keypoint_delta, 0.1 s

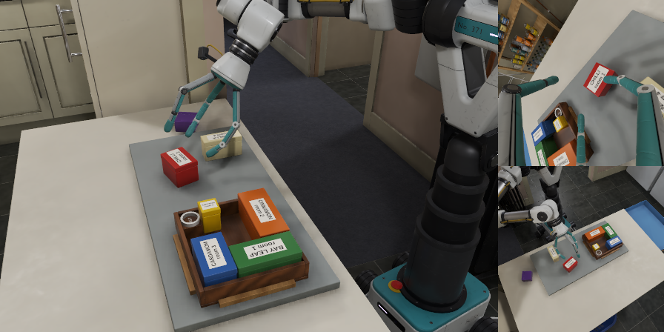R -138 506 878, -56 76 -34, 64 65 40, 104, tips 0 -59 199, 51 29 200, -50 29 199. Base. Camera 645, -1 55 83, 100 1 0

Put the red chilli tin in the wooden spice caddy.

R490497533503498490504504500t500500500i500501500m500500500 B500500500
